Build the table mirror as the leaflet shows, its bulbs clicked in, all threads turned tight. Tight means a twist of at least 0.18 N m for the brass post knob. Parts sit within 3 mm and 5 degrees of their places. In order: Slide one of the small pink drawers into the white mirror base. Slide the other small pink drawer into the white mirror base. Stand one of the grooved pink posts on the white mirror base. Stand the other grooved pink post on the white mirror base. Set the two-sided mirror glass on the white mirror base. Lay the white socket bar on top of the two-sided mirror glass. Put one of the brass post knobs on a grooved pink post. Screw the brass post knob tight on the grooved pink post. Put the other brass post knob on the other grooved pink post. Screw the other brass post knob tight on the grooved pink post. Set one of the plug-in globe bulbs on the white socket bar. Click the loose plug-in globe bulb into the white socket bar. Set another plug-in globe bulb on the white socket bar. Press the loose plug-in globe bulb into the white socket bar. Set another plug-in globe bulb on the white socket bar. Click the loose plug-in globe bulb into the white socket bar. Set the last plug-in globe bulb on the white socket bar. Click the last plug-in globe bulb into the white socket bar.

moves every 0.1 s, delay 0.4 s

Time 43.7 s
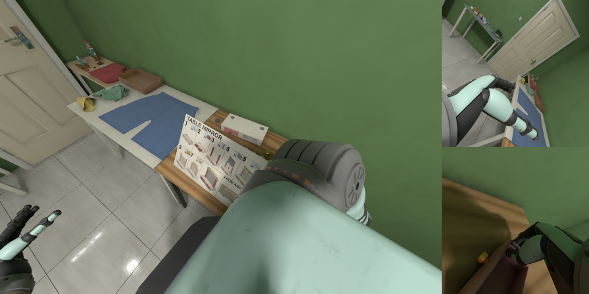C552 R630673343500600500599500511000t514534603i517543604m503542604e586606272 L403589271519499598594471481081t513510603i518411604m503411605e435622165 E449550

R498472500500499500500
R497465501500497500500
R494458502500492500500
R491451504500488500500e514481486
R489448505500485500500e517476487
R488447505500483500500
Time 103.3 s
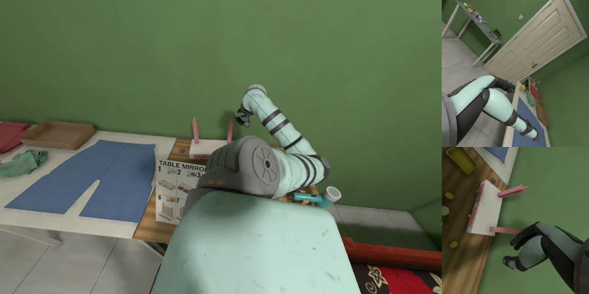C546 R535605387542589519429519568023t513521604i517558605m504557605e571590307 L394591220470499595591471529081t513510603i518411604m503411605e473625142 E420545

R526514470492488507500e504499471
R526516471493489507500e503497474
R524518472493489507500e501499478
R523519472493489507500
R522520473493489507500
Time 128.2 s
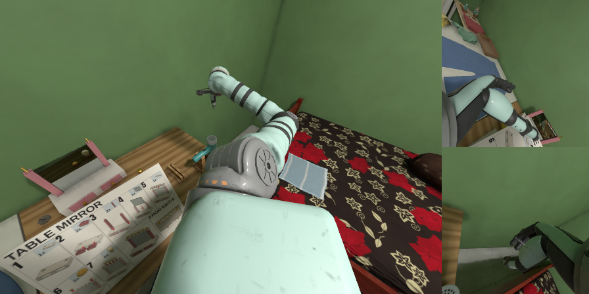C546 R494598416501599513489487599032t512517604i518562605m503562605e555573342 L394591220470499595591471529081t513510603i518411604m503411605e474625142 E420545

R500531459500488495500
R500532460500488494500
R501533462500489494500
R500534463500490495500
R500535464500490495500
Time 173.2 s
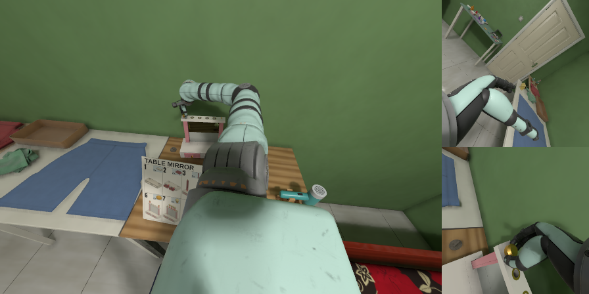C546 R454618427501600499472501596020t512524604i518557605m503556604e517556362 L394591220470499595591471529081t513510603i518411604m503411605e474625142 E420545

R499498497500549499500
R500498497500537499500
R500498496500522500500
R501498496500509500500
Rt502513496i498490497m500496499
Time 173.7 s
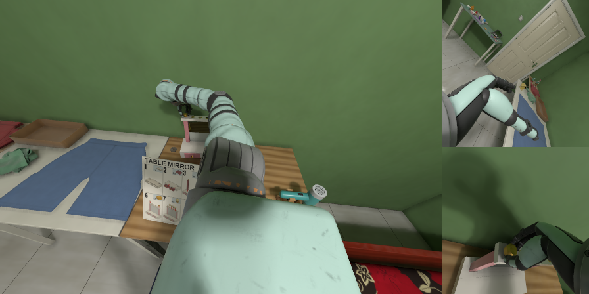C546 R455618428499600500572500570019t513524604i519556605m504555605e492568361 L394591220470499595591471529081t513510603i518411604m503411605e474625142 E420545

Rt501511497i498491498m500497499
hold
Ri499492498
R500498499500499500500t501505499i500496499m500499500
Rt501500500i501500500m500501500
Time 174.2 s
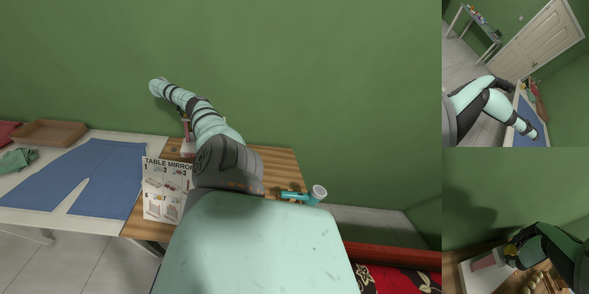C546 R455618427500600500588500547019t513523604i518556605m504555605e483568359 L395591220470499595591471529081t513510603i518411604m503411605e474625142 E420545

R501498498500497500500t500499500i500501500
R501498498500493500500t500499500i500502500m500502500
R502498500500479501500t500498500i500502500m500502500
R502498500500458501500m500502500
R502497498500446500500i500500499
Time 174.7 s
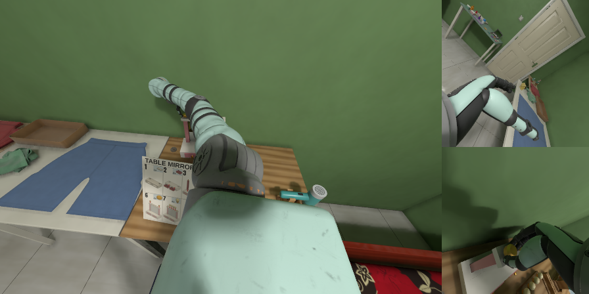C546 R455618427500600500587500549022t513522604i518558605m503556605e484568359 L394591220470499595591471529081t513510603i518411604m503411605e474625142 E420545

R502497497500442500500i500499500
R501497498499441500500
R499497498499441501500t499499500m500501500
R498497498500443501500i500501500
R500497500500447501500t500499500e522511495
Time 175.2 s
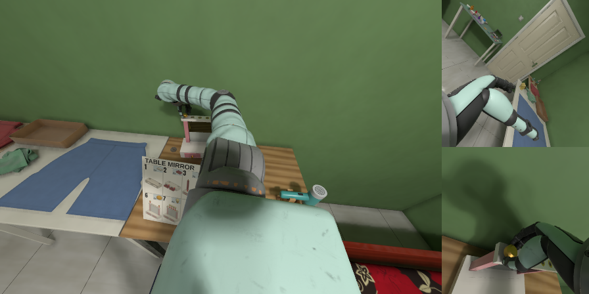C546 R455618427500600500529500596026t513520604i518559605m503559605e509561362 L394591220470499595591471529081t513510603i518411604m503411605e474625142 E420545

R501497501500449501500
R502498501500449501500
R501498500500450501500
R500499499501458501500
R499499498501469501500
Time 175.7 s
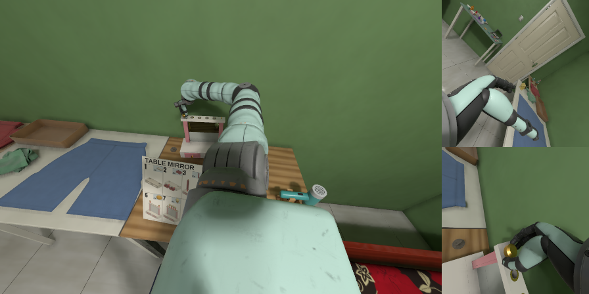C546 R455617427501600499431501572028t513519604i518560605m503559605e522561361 L394590220470499595591471529081t513510603i518411604m503411605e474625142 E420545

R499498497501483500500
hold
R502498499m500501500
hold
hold
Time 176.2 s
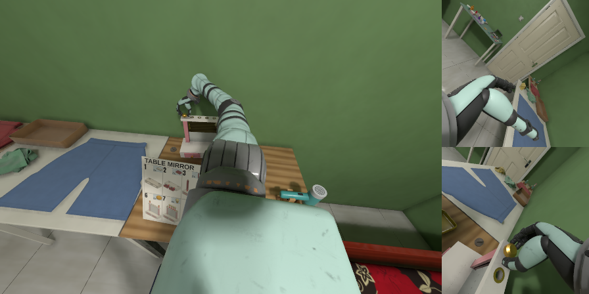C546 R454617427499600500401499514028t513519604i518560605m503559605e509571361 L394590220470499595591471529081t513510603i518411604m503411605e474625142 E420545

Rt500503500i500497500m500497500
R501498499500501499500t500504500i500495500m500495500
R501498499500505499500t500504500
R501498499500512500500i499498500m500500499
R502498500500530500500t501510497i499494498m500499499
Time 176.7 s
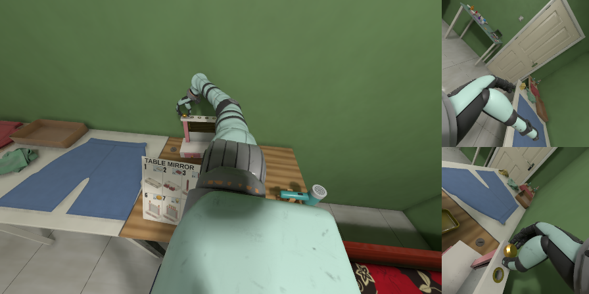C546 R454617427500600500401500514027t513519604i518560605m503560605e508571361 L394590220470499595591471529081t513510603i518411604m503411605e474625142 E420545

R502498500500548500500t502517495i499490497m500497499
R501498497500552501500t502517495i500489497m500496499
R500498496500551501500t502516495i500488496m500494498
R499499497500552500500m501493498
R499499499500554500500
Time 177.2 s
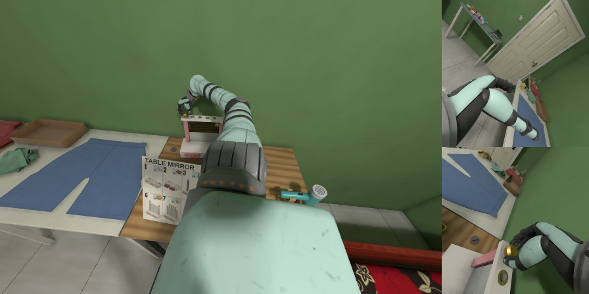C546 R455618428502600499417502555020t512524604i518557605m503557605e520566360 L394590220470499595591471529081t513510603i518411604m503411605e474625142 E420545

R501498501501556501500t503516495
R501498501501558501500
R501498500500559500500
R500498498500558500500
R500498497500550500500
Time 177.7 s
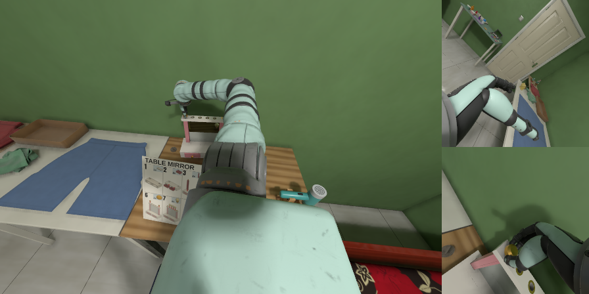C546 R455618428500600499502501600019t512524604i519556605m504556605e514555362 L394591220470499595591471529081t513510603i518411604m503411605e474625142 E420545

R500498497500538499500
R501498497500523499500
R501498497501509500500
R502498498501502500500
Rt504516495i498490497m500495498
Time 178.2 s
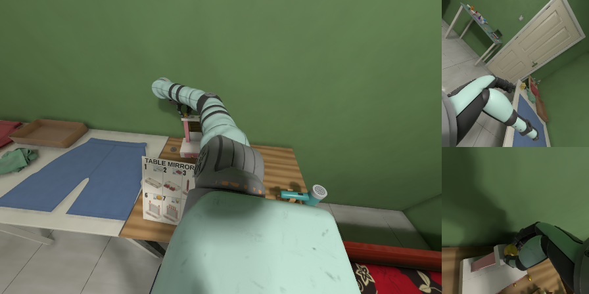C546 R455618428499600499584501554019t512524604i519556605m504556605e487567360 L395590220470499595591471529081t513510603i518411604m503411605e474625142 E420545

hold
hold
Rt501508498i500495499m500498499
R501498498500499500500t499500500i501500500m501500500
R501498498500495500500t499499500i501500500m500501500
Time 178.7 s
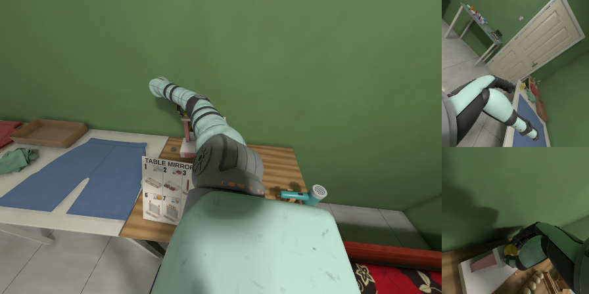C546 R455618427499600500588501547019t513524604i518556605m504555605e483567359 L394590220470499595591471529081t513510603i518411604m503411605e474625142 E420545

R501498499500489500500t499498500i500501500m500502500
R501498500500474500500t499498500i500502500m500503500
R502498499500459500500
R502498498500452501500i500501500
R501498498499450501500i500499500
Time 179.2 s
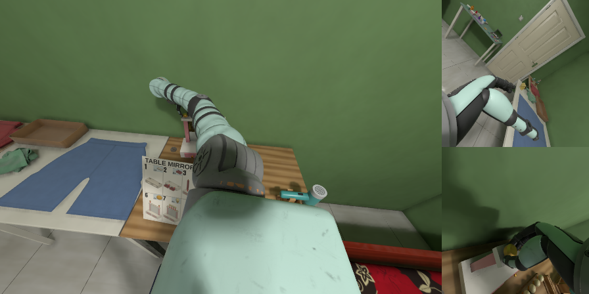C546 R455618427500600500584500555023t513521604i519557605m504557605e487567360 L395591220470499595591471529081t513510603i518411604m503411605e474625142 E420545

R501497498499450500500
R500497498500450501500
R499498498500450501500
R499498499500450501500t500499500i500501500
R500497500500450501500
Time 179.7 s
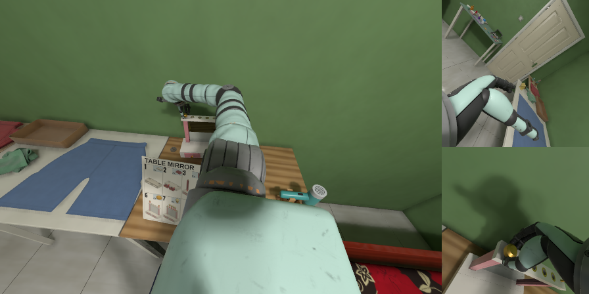C546 R455618427501600499512501599026t513520604i519558605m504559605e512557362 L394590220470499595591471529081t513510603i518411604m503411605e474625142 E420545

R501497501500450501500
R502497502500451501500
R501498500500452501500i500499500
R500499498501460500500
R499499497501471500500i500498499
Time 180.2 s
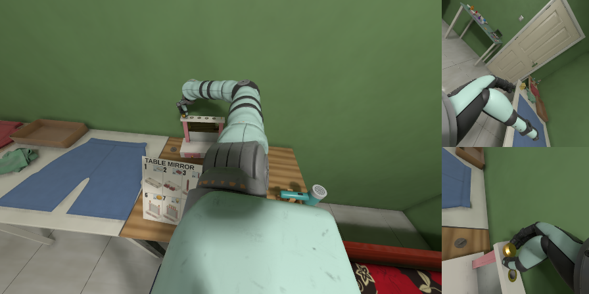C546 R455618427501600499426502568027t512519604i519559605m504559605e521559361 L394590220470499595591471529081t513510603i518411604m503411605e474625142 E420545

R500498497500484500500
hold
hold
R502498499i499500500
hold
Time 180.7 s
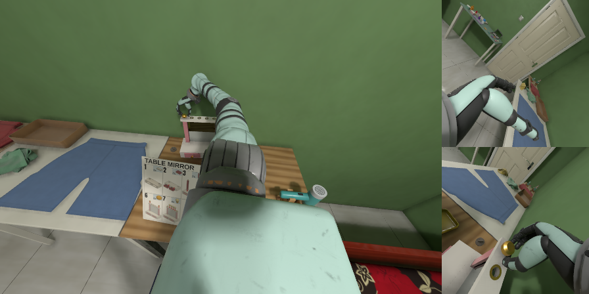C546 R455618427500600499401500510027t512519604i519558605m504559605e507570361 L394591220470499595591471529081t513510603i518411604m503411605e474625142 E420545

R501496501
R501492503
R501488502
R501484500
R501483499
